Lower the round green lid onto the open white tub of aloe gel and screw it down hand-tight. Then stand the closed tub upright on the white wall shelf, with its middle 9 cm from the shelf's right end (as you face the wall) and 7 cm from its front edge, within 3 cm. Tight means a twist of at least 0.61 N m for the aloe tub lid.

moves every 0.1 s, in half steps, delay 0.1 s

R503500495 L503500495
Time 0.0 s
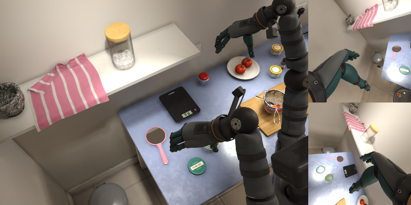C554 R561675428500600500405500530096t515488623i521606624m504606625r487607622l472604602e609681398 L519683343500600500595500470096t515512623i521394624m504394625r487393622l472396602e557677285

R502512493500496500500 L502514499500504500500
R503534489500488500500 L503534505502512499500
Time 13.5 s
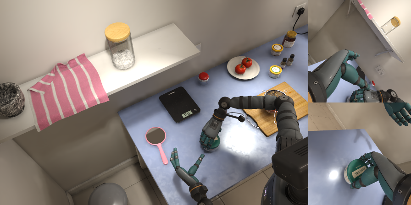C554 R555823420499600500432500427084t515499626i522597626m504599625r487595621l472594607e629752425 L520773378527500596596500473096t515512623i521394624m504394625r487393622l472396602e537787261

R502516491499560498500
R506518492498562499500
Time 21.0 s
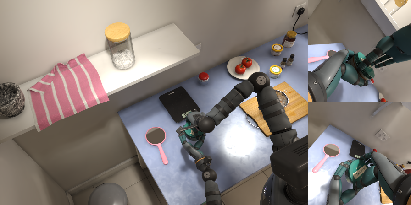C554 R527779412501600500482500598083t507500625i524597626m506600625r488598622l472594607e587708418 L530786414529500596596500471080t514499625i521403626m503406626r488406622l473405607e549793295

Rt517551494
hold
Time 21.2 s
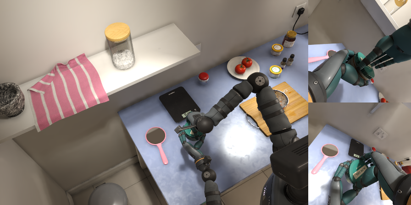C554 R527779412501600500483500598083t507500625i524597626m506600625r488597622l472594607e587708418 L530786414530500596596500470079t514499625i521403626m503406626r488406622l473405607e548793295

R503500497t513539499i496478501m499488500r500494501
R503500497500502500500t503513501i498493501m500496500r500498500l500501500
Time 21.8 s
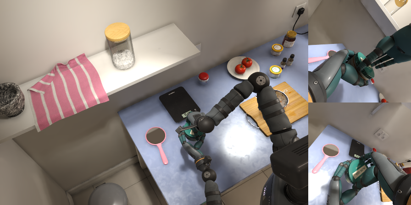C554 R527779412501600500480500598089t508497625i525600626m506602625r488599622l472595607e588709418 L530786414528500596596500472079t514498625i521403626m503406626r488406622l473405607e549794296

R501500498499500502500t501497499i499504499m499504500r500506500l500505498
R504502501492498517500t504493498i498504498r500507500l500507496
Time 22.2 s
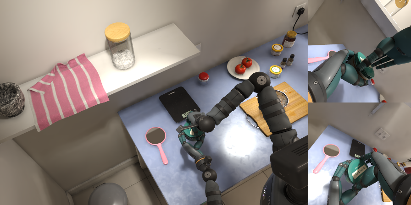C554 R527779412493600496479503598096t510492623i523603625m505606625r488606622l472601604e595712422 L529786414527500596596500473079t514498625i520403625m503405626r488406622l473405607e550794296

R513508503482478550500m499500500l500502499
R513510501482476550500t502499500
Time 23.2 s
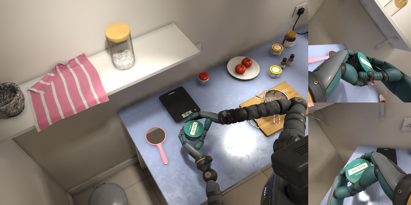C554 R529782412437567460446501584096t519490624i521606624m504601625r488601622l472600604e640755420 L530786414527500596596500473079t514498625i521403625m504405626r488406622l473405607e551794296

Rt496509501m500501500r500495500l500496502
Rt495509501m500501500r500501500l500496502
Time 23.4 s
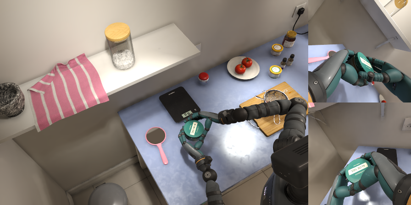C554 R529782412437566459446501584093t520493624i521606624m504597625r488595621l472596606e640755420 L530786414527499596596500473079t514498625i521403625m504405626r488406622l473405607e551794296

Rt495503501i500498501m500499500r500499500l500499501
Rt496510501i500491502m500496500
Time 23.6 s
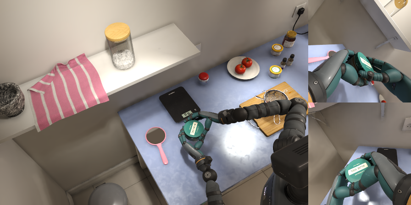C554 R529782412437566459446501584091t519497624i521606624m504599625r488596621l472595607e640755420 L530786414527499596596500473079t514498625i521403625m504405626r488406622l473405607e551794296

Rt497522501i500484504m500492500r500496500
Rt498535499i500480503m500490500r500494501
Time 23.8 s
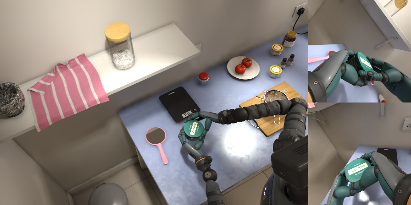C554 R529782412437566459446500584088t519497624i521603625m504598625r488595621l472594607e640755420 L530786414527499596596500473079t514498625i521403625m504405626r488406622l473405607e551794296

Rt498535499m500490500r500494501
Rm500490500
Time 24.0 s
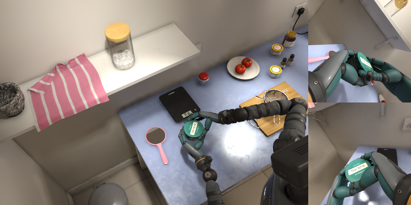C554 R529782412437566460446500584086t519498625i521601625m504597625r488594622l472594607e640756420 L530786414527499596596500473079t514498625i521403625m503405626r488406622l473405607e550794296

Ri499484503
hold
hold
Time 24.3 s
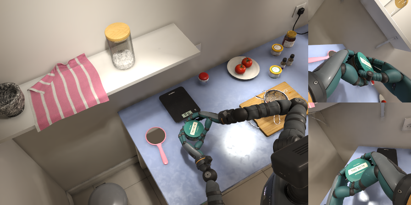C554 R529782412437566460446500584086t519499625i521601625m504598625r487594622l472594607e640756420 L530786414527500596596500473079t514498625i521403625m503405626r488406622l473405607e550794296

Lt503478500i499515502m500505500
L501498496t500498500i500501500m500501500
Lt500501500i500499500m500499500r500499500l500499500e490494501
R502498499 L500498492t501501500i501499500m500498500r500498500l500498499
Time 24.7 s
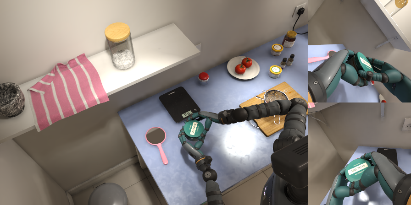C554 R529782412437566459446500584086t519498625i521601625m504597625r487594622l472594607e640756420 L530786414527500596596500473082t513500625i520401625m503404626r488406622l473405607e550794295

R501472502 L494498470t502501501i501499501m500498500r500497500l500497499
R499440504500502500500 L488500447t501501501i500498501m500498500r500497500l500496498
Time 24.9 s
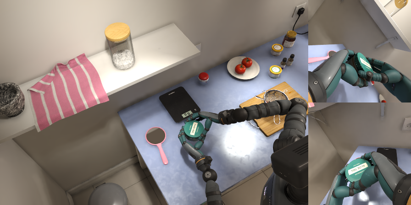C554 R530782413438567459446501584086t518498625i520601625m504597625r487594622l472594607e640755420 L529785413527499596596500473086t513502625i520400625m503402626r487404622l473406607e548794293

R495412514502506499500 L482502430t501508499i500495499m501492500r500490500l499492496e490512440
R493396527502510499500 L481502427t501509498m501492500r500490500l499492496
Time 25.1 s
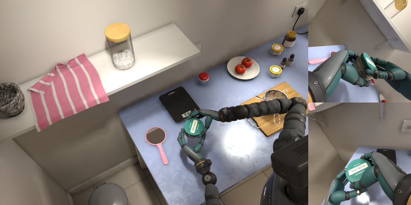C554 R529777413437567460447501585086t517498625i520601625m503598625r487594622l472594607e639755420 L528786408527500596596500473087t514502625i521398625m503402626r487403622l473403606e547794290

R492390539502514499500t501534499m501489500r501495500 L481500428t501507498
R490390548502516499500 L484500434
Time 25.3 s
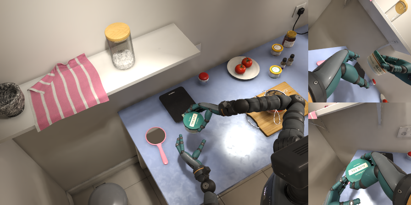C554 R528763418436567464451501587086t517498625i520601625m503598625r487594622l472594607e634750424 L525786398527500596596500473096t515509624i521397625m504395626r487394622l472396603e546795279

R489390551502516499500 L487500443
R491388550502516499500 L491500457t500501500
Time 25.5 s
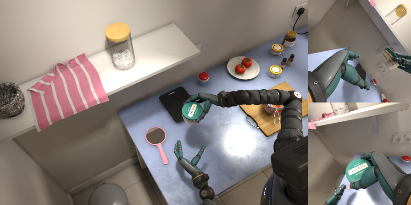C554 R527751424434568468457500590086t518498625i521601625m504598625r487595622l472594607e630743426 L523786391527500596596500473096t515511623i521397625m504394626r487393622l472396602e545795272

R490390548502516499500 L496498476t500501500e504502484
R490390548502516499500t502534499i499484503r501494500
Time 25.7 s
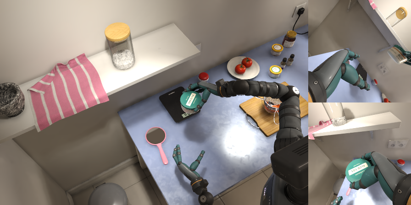C554 R525739430432568473462500593086t518498625i521601625m504598625r487595622l472594607e626736427 L522786387527500596596500473096t515512623i521397625m504394626r487393622l472395602e545795270

R491392550502518499500 L501498498
R491392552502520499500
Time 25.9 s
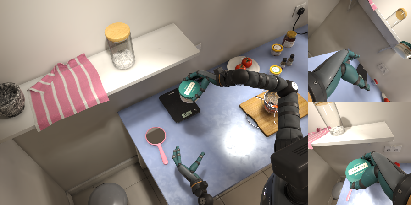C554 R524727436431569477468500595086t518498625i520601625m504597625r487594622l472594607e622727427 L522786387527500596596500473096t515512623i521397625m504394626r487393622l472395602e546796270

R493398560502524499500e456428489
R494408570502530501500e453436486
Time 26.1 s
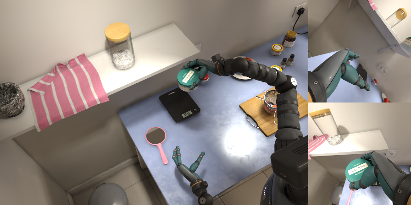C554 R523715442430569483476500597086t519498625i520601625m504597625r487594621l472594607e617719426 L522786387527500596596500473096t515512623i521397625m504394626r487393622l472395602e546796270

R489428584502536501500e450440482
R481446594502538501500e442444478
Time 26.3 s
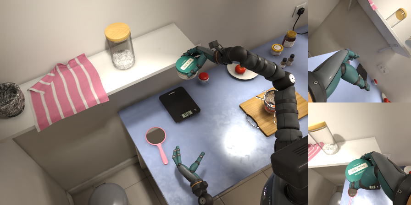C554 R522708449429570489484499599086t519498625i520601625m504597625r487594621l472594607e615716425 L522786387527500596596500473096t515512623i521397625m504394626r487393622l472395602e546796270

R473474594502534499500e434458478
R468494589502530499500
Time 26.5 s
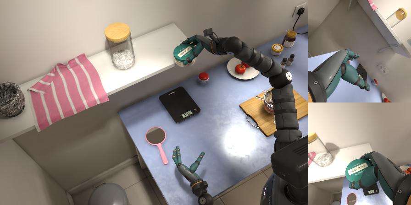C554 R519701462428570502501499600086t519498625i520601625m504597625r487594621l472594607e605707422 L522786387527500596596500473096t515512623i521397625m504394626r487393622l472395602e546795270

R467506577502524501500
R473510561502520501500
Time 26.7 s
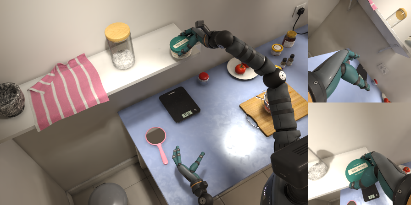C554 R515701472429570509511499599086t519498625i520601625m504597625r487594621l472594607e597705419 L522786387527500596596500473096t515512623i521397625m504394626r487393622l472395602e546795270

R486520539501514502500
R494526518501508502500
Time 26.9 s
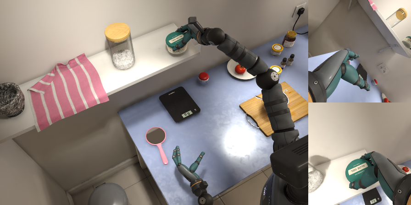C554 R512703478430570513517498599086t519498625i520601625m504597625r487594621l472594607e593705418 L522786387527500596596500473096t515512623i521397625m504394626r487393622l472395602e546795270

R502518508
hold
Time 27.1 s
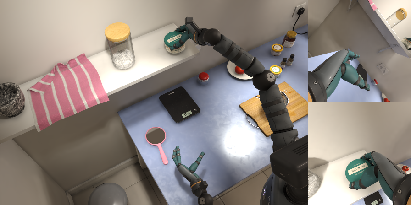C554 R511705480429569514519499598086t519498625i520601625m504597625r487594621l472594607e593705418 L522786387527500596596500473096t515512623i521397625m504394626r487393622l472395602e546796270

R503500497502500499500
hold
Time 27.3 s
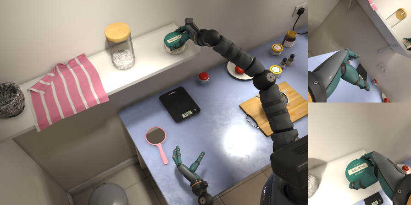C554 R511706480429569515519499598086t519498625i520601625m504597625r487594621l472594607e593706419 L522786387527500596596500473096t515512623i521397625m504394626r487393622l472395602e546795270

hold
R502500493
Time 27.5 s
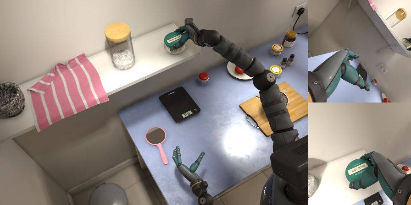C554 R511706480429569515519498598086t519498625i520601625m504597625r487594621l472594607e593706419 L522786387527500596596500473096t515512623i521397625m504394626r487393622l472395602e546795270

R502502493
R504504493
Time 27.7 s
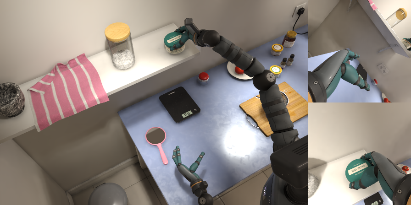C554 R511706480430569515519498598086t519498625i520601625m504597625r487594621l472594607e593706419 L522786387527500596596500473096t515512623i521397625m504394626r487393622l472395602e546795270

R503506495
R503508495
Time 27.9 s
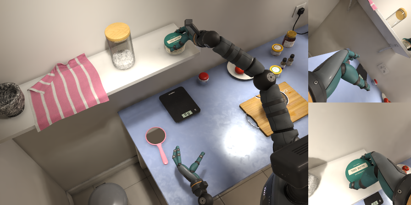C554 R511707480430569515519498598086t519498625i520601625m504597625r487594621l472594607e594707419 L522786387527500596596500473096t515512623i521397625m504394626r487393622l472395602e546795270

R503510495
R503510495
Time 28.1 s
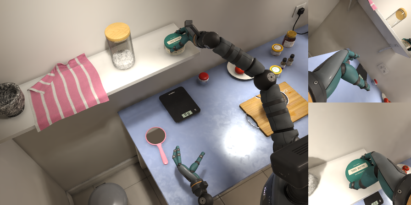C554 R511709480430569515519498598086t519498625i520601625m504597625r487594621l472594607e595707420 L522786387527500596596500473096t515512623i521397625m504394626r487393622l472395602e546795270

R503510495
R503498495500500500500
